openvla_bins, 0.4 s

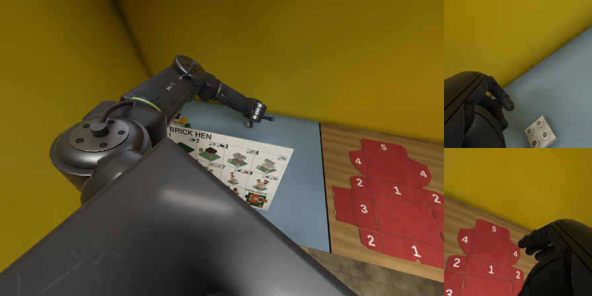R 517 83 215, 0 48 88, 65 -67 37, 81, tips 13 -10 103, 18 89 104, 3 90 105, -11 90 102, -24 88 86. L 149 -139 801, 0 48 88, -5 88 -48, 29, tips 13 -11 90, 13 -68 91, 5 -37 63, -8 -34 56, -18 -32 50. Base. Head 40 61. Camera 1519, 0 -48 -88

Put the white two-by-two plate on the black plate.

128 128 128 128 128 128 255 128 128 128 128 128 128 128 128 128 128 128 128 128 128 128 128 130 140 128 128 128 92 128 128 128 128 128 128 128 128 128 128 128 128 128 128 128 128 128 128 128 128
